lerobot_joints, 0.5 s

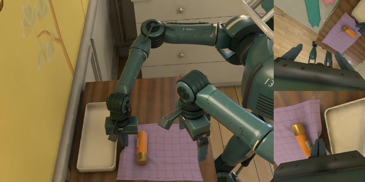R joints 97 26 -111 78 -80 74 -20, 542 -144 53, 1 0 -100, 93 -36 1, 2. L joints 125 34 -97 101 -59 97 -112, 400 116 300, 0 0 -100, 0 -100 0, 110. Torso joints 354. Base. Camera 673 676 1103, -17 -70 -69, -94 33 -10
{"right_j1.pos": 97.4, "right_j2.pos": 26.2, "right_j3.pos": -110.9, "right_j4.pos": 77.8, "right_j5.pos": -80.1, "right_j6.pos": 74.0, "right_j7.pos": -19.6, "right_grip.pos": 2, "left_j1.pos": 124.8, "left_j2.pos": 33.7, "left_j3.pos": -96.6, "left_j4.pos": 101.2, "left_j5.pos": -59.2, "left_j6.pos": 97.0, "left_j7.pos": -112.2, "left_grip.pos": 100, "t1.pos": 354.0, "forward.pos": 0.0, "left.pos": 0.0, "turn_left.pos": 0.0}

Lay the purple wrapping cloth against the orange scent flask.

{"right_j1.pos": 101.4, "right_j2.pos": 29.9, "right_j3.pos": -110.6, "right_j4.pos": 96.6, "right_j5.pos": -81.7, "right_j6.pos": 74.3, "right_j7.pos": -5.0, "right_grip.pos": 3, "left_j1.pos": 124.8, "left_j2.pos": 33.7, "left_j3.pos": -96.6, "left_j4.pos": 101.2, "left_j5.pos": -59.2, "left_j6.pos": 97.0, "left_j7.pos": -112.2, "left_grip.pos": 100, "t1.pos": 354.1, "forward.pos": -0.1, "left.pos": 0.1, "turn_left.pos": 0.0}
